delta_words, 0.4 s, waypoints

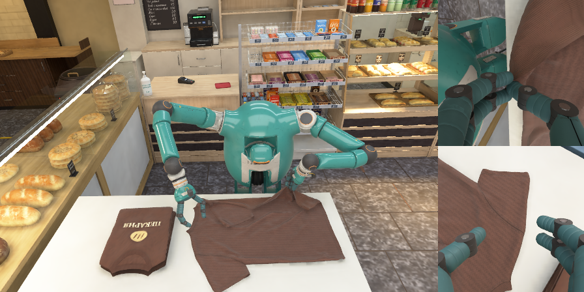R -144 882 839, 34 81 -47, -80 -2 -60, 59, tips 0 -39 145, 12 38 146, -12 38 147. L 304 977 1133, -25 89 37, -9 36 -93, 0, tips 0 4 142, 12 -6 145, -12 -5 145. Base. Camera 1910, -3 54 84, 100 5 0

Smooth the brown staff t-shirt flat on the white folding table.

R right 0 open 1t500499500i500500500m500500500 L left 1 down 10 near 39 tipnear 6 tipright 5t500481489i500517491m500517492 B500500500
